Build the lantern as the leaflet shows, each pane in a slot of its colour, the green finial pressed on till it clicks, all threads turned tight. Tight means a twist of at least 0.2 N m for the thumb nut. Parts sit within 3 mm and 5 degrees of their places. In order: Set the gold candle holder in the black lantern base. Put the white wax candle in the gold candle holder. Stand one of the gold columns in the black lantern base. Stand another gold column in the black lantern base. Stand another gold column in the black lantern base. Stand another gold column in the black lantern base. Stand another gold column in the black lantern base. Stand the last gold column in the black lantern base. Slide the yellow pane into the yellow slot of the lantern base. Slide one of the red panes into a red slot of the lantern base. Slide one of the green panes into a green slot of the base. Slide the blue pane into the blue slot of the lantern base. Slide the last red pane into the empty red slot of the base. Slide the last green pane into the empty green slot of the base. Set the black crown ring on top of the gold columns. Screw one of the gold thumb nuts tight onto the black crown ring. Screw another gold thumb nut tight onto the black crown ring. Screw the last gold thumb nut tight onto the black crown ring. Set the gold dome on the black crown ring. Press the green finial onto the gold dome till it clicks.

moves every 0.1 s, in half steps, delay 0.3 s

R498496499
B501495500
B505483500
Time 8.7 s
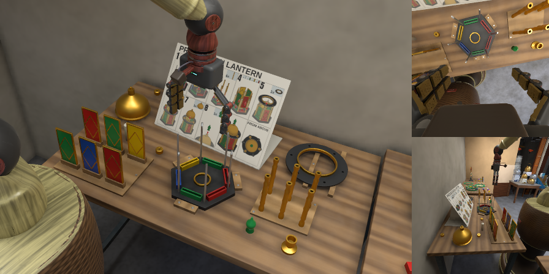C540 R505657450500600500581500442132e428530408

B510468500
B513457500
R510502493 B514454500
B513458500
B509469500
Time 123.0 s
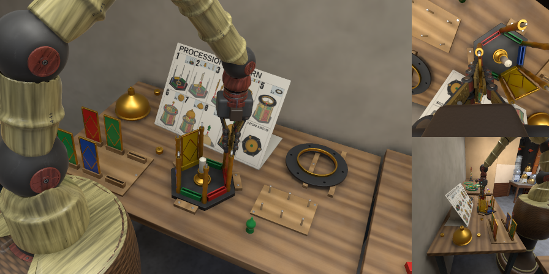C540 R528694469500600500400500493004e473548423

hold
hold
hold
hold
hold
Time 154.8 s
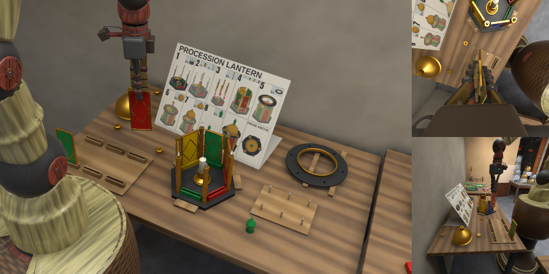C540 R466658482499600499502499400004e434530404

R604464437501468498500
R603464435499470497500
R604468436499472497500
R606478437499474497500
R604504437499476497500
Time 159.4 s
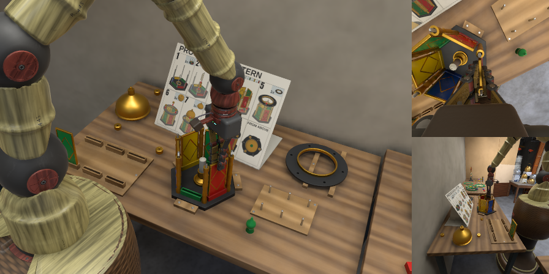C540 R520694452500600500556500417004e467543414

hold
hold
hold
hold
R499498497500500500510
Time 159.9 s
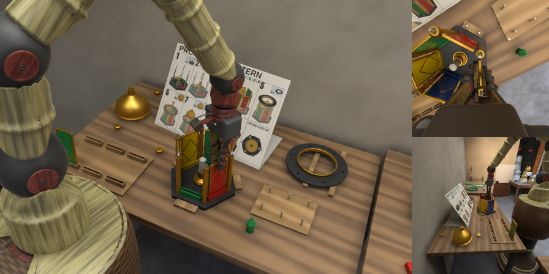C540 R521694452500600500556500417004e468544414

R499498497500500500507
hold
hold
R498496499
hold
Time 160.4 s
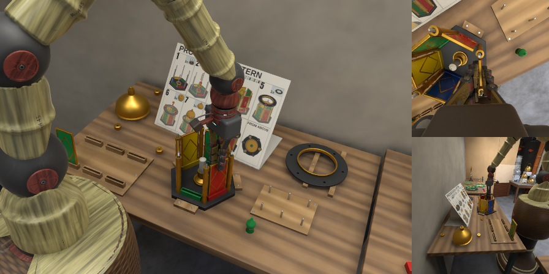C540 R520694452500600500556500417006e467543414

hold
hold
R498498499500500500507
hold
hold
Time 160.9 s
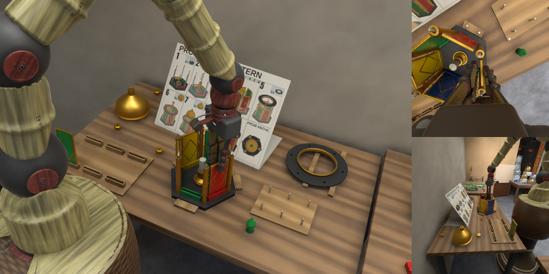C540 R520694452500600500556500417013e467543414

R499496497
hold
hold
hold
hold
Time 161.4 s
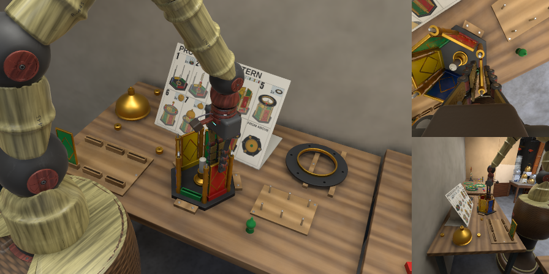C540 R520694452500600500556500417016e467543414

R498468499
R496440500500502500508
R472424507501506498500
R441428513500510500500
R411450521500518500500
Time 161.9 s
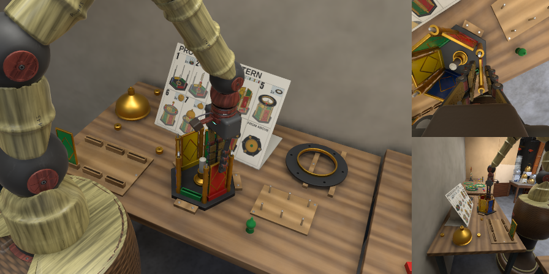C540 R520692452500600500556500417020e466542413

R391478527500524500500
R381496529499528502500
R381500529499530502500
R382504527501534503500
R380504526501536503500
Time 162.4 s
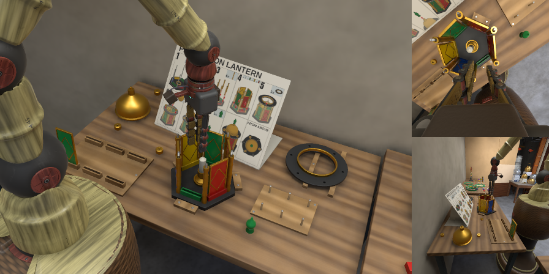C540 R503678457502600500545500411028e449534406

R380504526501536503500
R381506529501538503500
R382506527503538503500
R384506528503538503500
R384506528501536503500
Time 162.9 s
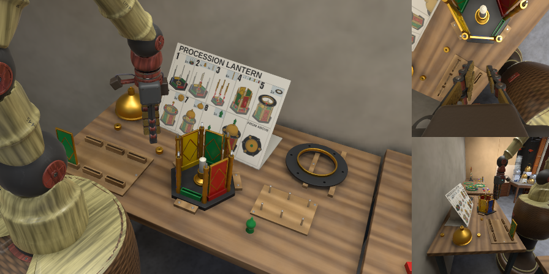C540 R471679465502600499515499401028e437532404

R382508527501536503500
R382508527503534503500
R382508527503530503500
R384510528501528503500
R390512524501524503500
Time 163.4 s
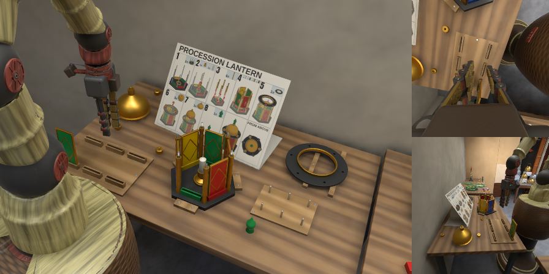C540 R442681473502600499484500401028e429533407

R414512520501516503500
R441512513501510503500
R472508505
R491500500
hold
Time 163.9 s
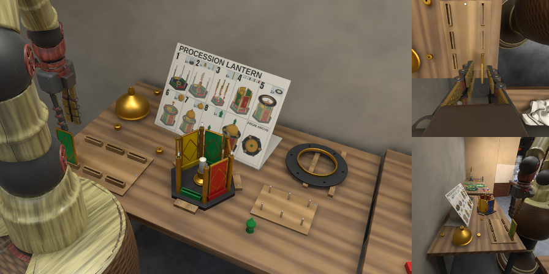C540 R409684482503600500459501409028e421535415

R500498496501500503500
R499498497
hold
R501500498
R501522498497500503500
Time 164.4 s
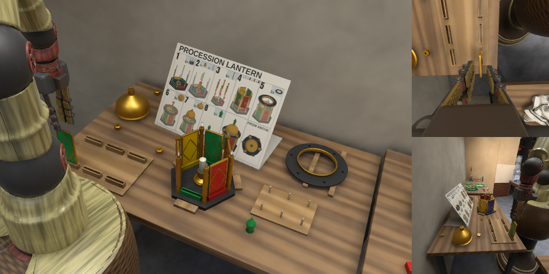C540 R406686482501600500457500410028e419536417

R499544497494500504500
R498548499
R499534497
R500514496
R501502494
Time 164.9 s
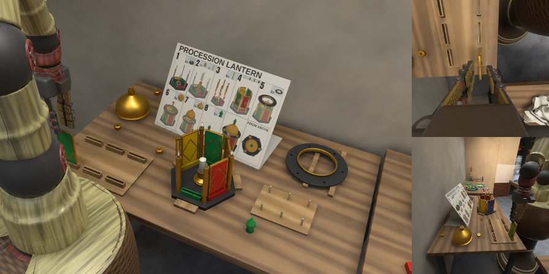C540 R405691483499600497457497410028e419539423

hold
R501496498500500500472
hold
hold
hold
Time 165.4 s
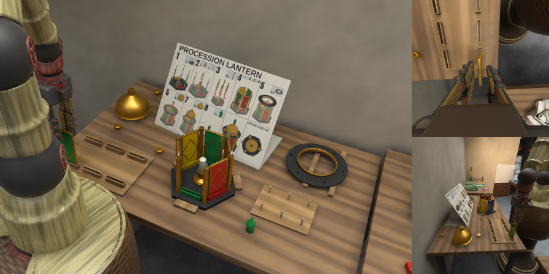C540 R405696483499600497457497410028e418541426

R500498496
hold
hold
hold
R501496498
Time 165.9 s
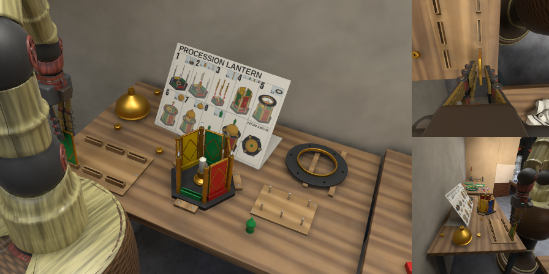C540 R405696483499600497457497410015e418541426

hold
hold
hold
hold
hold
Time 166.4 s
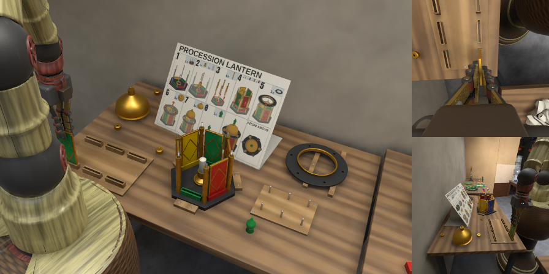C540 R405696483499600497457497410005e418541426

hold
hold
R502496496
hold
R502496496
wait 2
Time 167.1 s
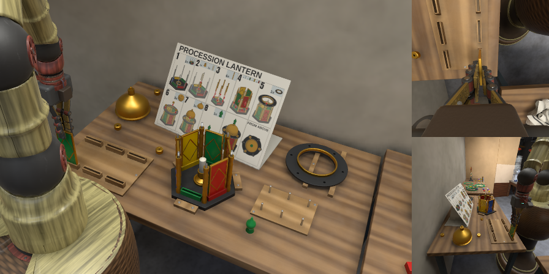C540 R405696483499600497457497410004e418541426

R501474498
R506452496
R527436488
R555434477
R581442467
R602450461
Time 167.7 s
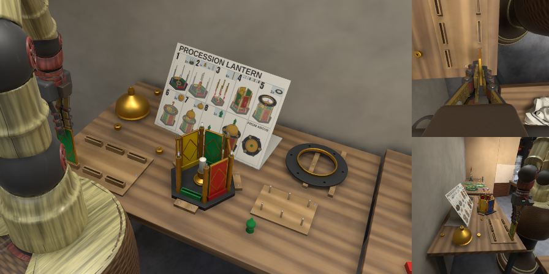C540 R406691483499600497457497410004e419538422

R608456457
R608456457
R608456457502500496500
R608456457
R608456457500500496500
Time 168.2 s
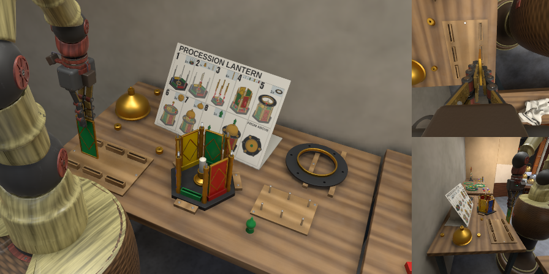C540 R428677474498600498457497410004e427531404

R609458455
R610458456500500496500
R610456458
R610456456
R610456456
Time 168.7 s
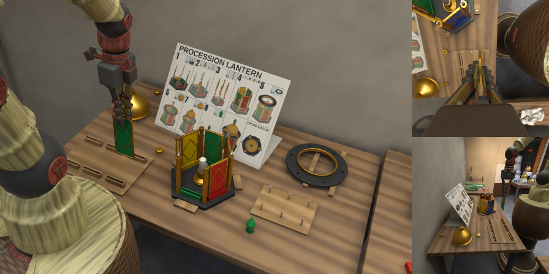C540 R457666462498600499456498410004e429528390

R610458456500500496500
R607470459
R581516467
R552568478
R527602490
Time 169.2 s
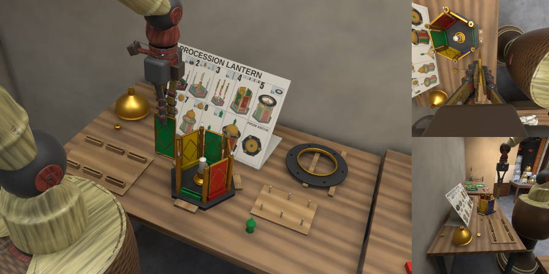C540 R484655452499600500456500410004e429527386

R508612497
R500600500
R499578502
R501556503
R501540503
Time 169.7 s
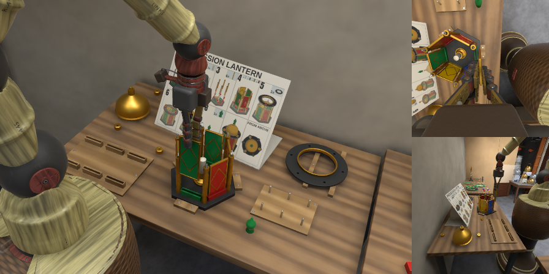C540 R500672446500600499456500410004e442531398

R500520500
hold
hold
hold
hold
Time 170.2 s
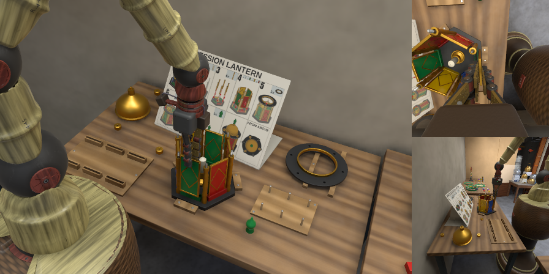C540 R500687447501600500456500410004e451536405

R500498500
R500500500
hold
hold
hold
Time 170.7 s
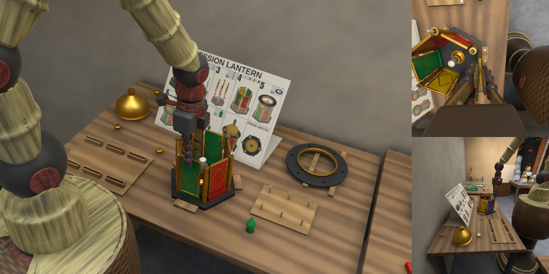C540 R500687447501600500456500410004e451536405

hold
R501498503
R503498508
R505500509
R505502509
R504502506
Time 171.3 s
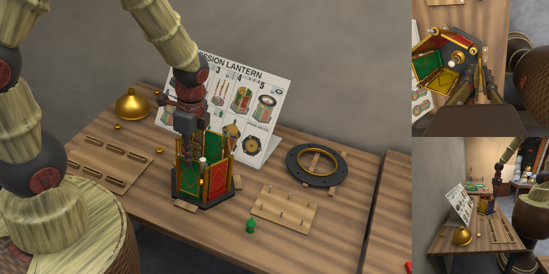C540 R500687447501600500456500410004e451536406

R502502505
R501502503
R500504500
R500508500
R499508497
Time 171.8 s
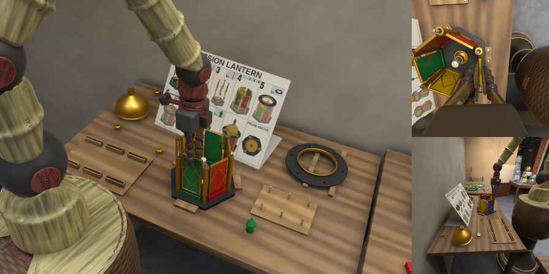C540 R502688450501600500456500410004e453537408

R499508497
R499508497
R499508497
R499508497
R499508497
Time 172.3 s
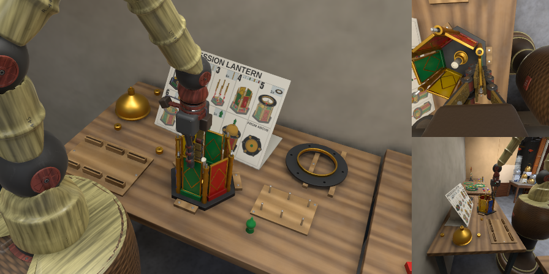C540 R502691451501600500456500410004e455538409

R499508497
R499508497499500502500
R499508497
R499498497500500500500
hold
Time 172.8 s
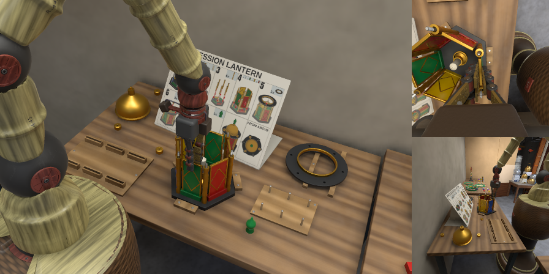C540 R502694451501600500456501410004e456539411

hold
hold
hold
hold
R499498497500500500510
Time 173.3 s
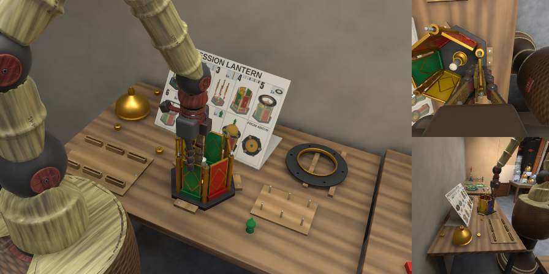C540 R502695451501600500456500410004e457540411

R499498497500500500507
hold
hold
hold
hold
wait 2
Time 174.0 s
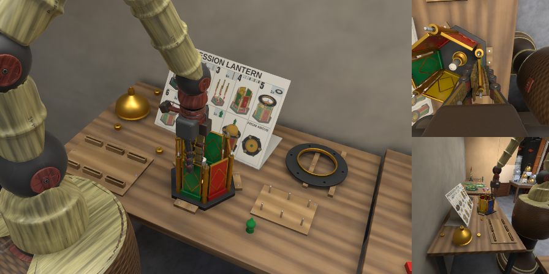C540 R502695451501600500456500410013e457540411

R500496500500500500507
hold
hold
hold
hold
hold
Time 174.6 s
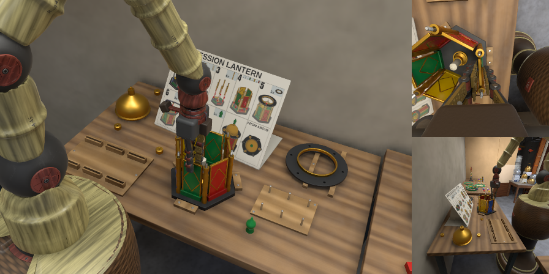C540 R502694451501600500456500410013e457540411

hold
hold
hold
hold
R499470497
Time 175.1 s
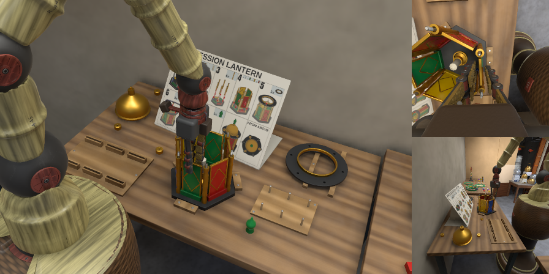C540 R502694451501600500456500410020e457540411

R501440498
R515418505
R534414511
R570440525
R600478537
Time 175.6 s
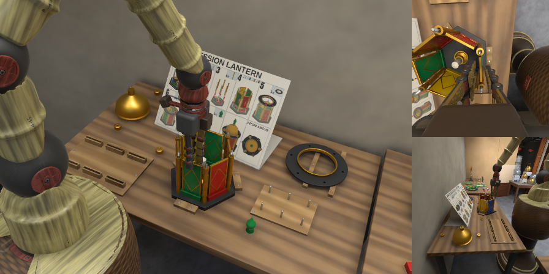C540 R502688451501600500456500410020e453537408

R613504541
R613512541500500500540
R608514538500500500540
R606514538501500498540
R608516538501500498540
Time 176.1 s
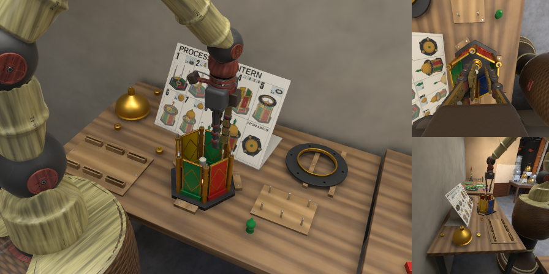C540 R522677458500600500456500410020e461538411

R610518539501500498540
R607522540502502496540
R607524540503500497540
R605528539503500499540
R605534539501500498540
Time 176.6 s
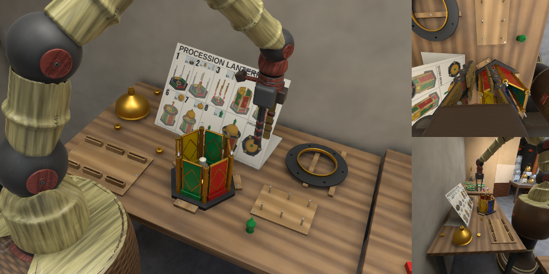C540 R552682469499600499456499410030e482551422

R601542540502500496540
R597550538502500496540
R590560535502500496540
R581572530502500496540
R563586525502500496540
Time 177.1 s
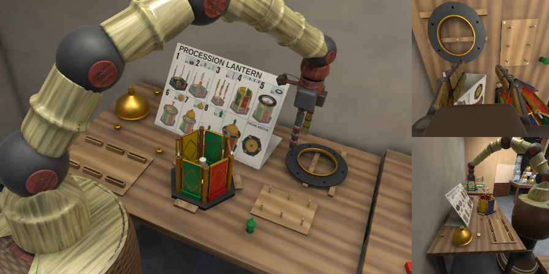C540 R581691480499600500456499410074e503572431

R544592518
R524580511
R509556504
R500524500
R496506498501500498500
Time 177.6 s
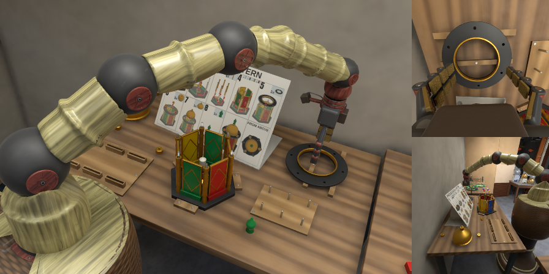C540 R601709487499600500456499410114e518602438

hold
hold
hold
R496496500
R494494499
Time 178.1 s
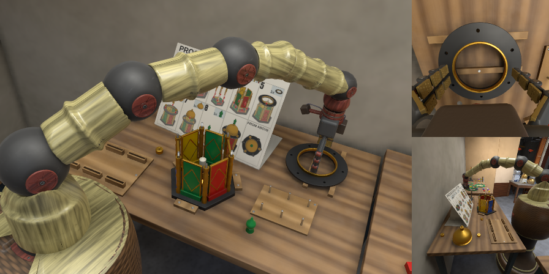C540 R603720488500600500456500410132e520609439

R493492501
hold
R496496500
hold
R496496498
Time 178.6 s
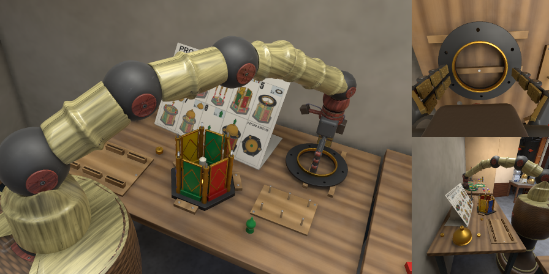C540 R603720488500600500456500410132e519608439

R496496498
R496502498
R496506498
R496508498
R497506501
R497506501
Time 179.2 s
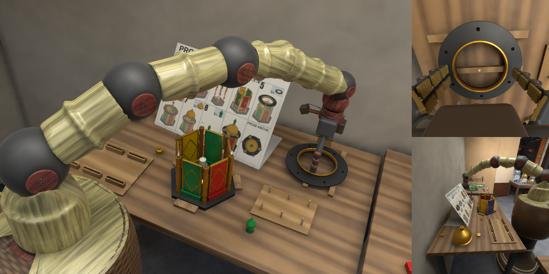C540 R603720488500600500456500410132e519608439

R498506499
R496508498
R496508498
R496506498
R496502498
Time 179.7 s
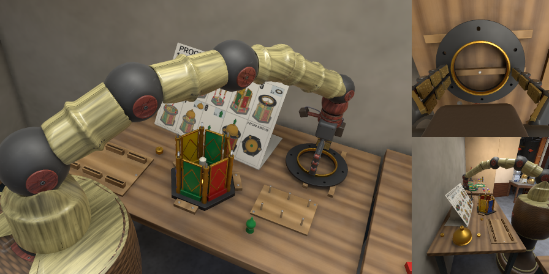C540 R603723489500600500456500410132e520611439

hold
hold
hold
hold
hold
